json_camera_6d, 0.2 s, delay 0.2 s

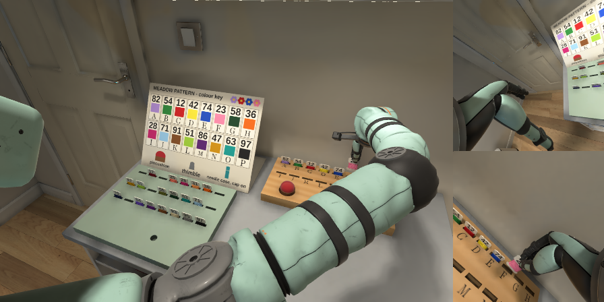R 382 22 827, 5 81 59, 41 -55 73, 0, tips 13 36 104, 20 45 105, 5 44 105. L -437 -5 546, 5 81 59, 36 54 -76, 81, tips 13 10 103, 18 -89 104, 3 -90 105. Base. Camera 639, -5 -80 -59
{"right": {"position": [0.382, 0.022, 0.827], "rotation": [-0.913, -0.201, 0.356, 0.406, -0.554, 0.727], "gripper": 0.000, "thumb": [0.013, 0.036, 0.104], "index": [0.020, 0.045, 0.105], "middle": [0.005, 0.044, 0.105]}, "left": {"position": [-0.437, -0.005, 0.546], "rotation": [0.930, -0.252, 0.266, 0.364, 0.537, -0.761], "gripper": 0.081, "thumb": [0.013, 0.010, 0.103], "index": [0.018, -0.089, 0.104], "middle": [0.003, -0.090, 0.105]}, "base": [0.000, 0.000, 0.000]}

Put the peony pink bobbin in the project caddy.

{"right": {"position": [0.393, 0.024, 0.836], "rotation": [-0.912, -0.197, 0.359, 0.405, -0.558, 0.724], "gripper": 0.000, "thumb": [0.015, 0.053, 0.096], "index": [0.018, 0.037, 0.102], "middle": [0.004, 0.034, 0.100]}, "left": {"position": [-0.437, -0.005, 0.545], "rotation": [0.930, -0.253, 0.266, 0.364, 0.536, -0.762], "gripper": 0.081, "thumb": [0.013, 0.010, 0.103], "index": [0.018, -0.089, 0.104], "middle": [0.003, -0.090, 0.105]}, "base": [0.000, 0.000, 0.000]}
